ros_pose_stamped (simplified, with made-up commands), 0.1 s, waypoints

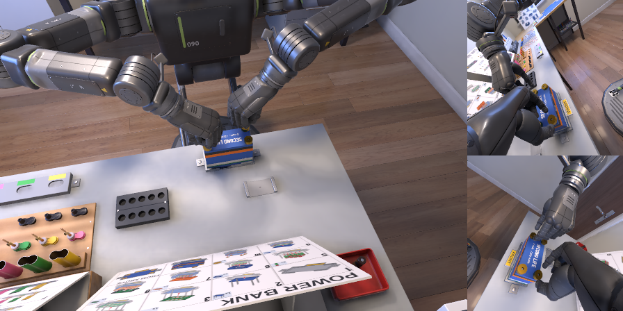R 456 -53 119, 0 -1 -100, 22 98 -1, 15, tips 15 26 124, 15 68 126, 7 43 73, -10 41 65, -22 40 58. L 415 52 118, 0 1 -100, -14 99 1, 14, tips 15 -26 124, 16 -67 126, 6 -43 72, -10 -40 66, -22 -39 59. Base. Camera 899 -53 669, -57 8 -82, 19 98 -3
right_pose: {position: {x: 0.4556, y: -0.0534, z: 0.1189}, orientation: {x: 0.108, y: 0.994, z: -0.003, w: 0.000}}
right_gripper: {position: 0.0146}
right_thumb: {thumb_x: 0.0153, thumb_y: 0.0259, thumb_z: 0.1242}
right_index: {index_x: 0.0153, index_y: 0.0679, index_z: 0.1256}
right_middle: {middle_x: 0.0066, middle_y: 0.0431, middle_z: 0.0735}
right_ring: {ring_x: -0.0099, ring_y: 0.0414, ring_z: 0.0646}
right_little: {little_x: -0.0217, little_y: 0.0398, little_z: 0.0582}
left_pose: {position: {x: 0.4152, y: 0.0517, z: 0.1179}, orientation: {x: -0.069, y: 0.998, z: 0.004, w: 0.001}}
left_gripper: {position: 0.0141}
left_thumb: {thumb_x: 0.0148, thumb_y: -0.0262, thumb_z: 0.1240}
left_index: {index_x: 0.0156, index_y: -0.0675, index_z: 0.1257}
left_middle: {middle_x: 0.0063, middle_y: -0.0431, middle_z: 0.0725}
left_ring: {ring_x: -0.0099, ring_y: -0.0396, ring_z: 0.0656}
left_little: {little_x: -0.0217, little_y: -0.0393, little_z: 0.0590}
base: {forward: 0.0000, left: 0.0000, turn_left: 0.000}

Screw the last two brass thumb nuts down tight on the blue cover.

right_pose: {position: {x: 0.4549, y: -0.0533, z: 0.1180}, orientation: {x: 0.011, y: 1.000, z: -0.002, w: 0.000}}
right_gripper: {position: 0.0141}
right_thumb: {thumb_x: 0.0151, thumb_y: 0.0258, thumb_z: 0.1242}
right_index: {index_x: 0.0152, index_y: 0.0669, index_z: 0.1256}
right_middle: {middle_x: 0.0066, middle_y: 0.0435, middle_z: 0.0739}
right_ring: {ring_x: -0.0099, ring_y: 0.0406, ring_z: 0.0654}
right_little: {little_x: -0.0217, little_y: 0.0398, little_z: 0.0580}
left_pose: {position: {x: 0.4147, y: 0.0512, z: 0.1173}, orientation: {x: -0.164, y: 0.986, z: 0.002, w: -0.001}}
left_gripper: {position: 0.0145}
left_thumb: {thumb_x: 0.0147, thumb_y: -0.0260, thumb_z: 0.1240}
left_index: {index_x: 0.0155, index_y: -0.0672, index_z: 0.1257}
left_middle: {middle_x: 0.0061, middle_y: -0.0432, middle_z: 0.0738}
left_ring: {ring_x: -0.0100, ring_y: -0.0404, ring_z: 0.0663}
left_little: {little_x: -0.0209, little_y: -0.0394, little_z: 0.0573}
base: {forward: 0.0000, left: -0.0004, turn_left: 0.000}
